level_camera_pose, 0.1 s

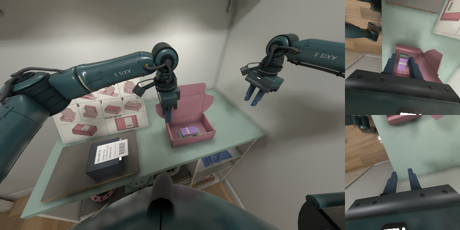R 341 294 411, 0 100 0, -26 0 97, 30. L -22 302 322, -1 100 0, -25 0 97, 33. Base. Camera 495, 0 68 73, 100 0 0
R585573353500600500474500597030 L494576331499600500475500597033 B500500500

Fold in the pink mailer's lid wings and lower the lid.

L494576331499600500475499597030
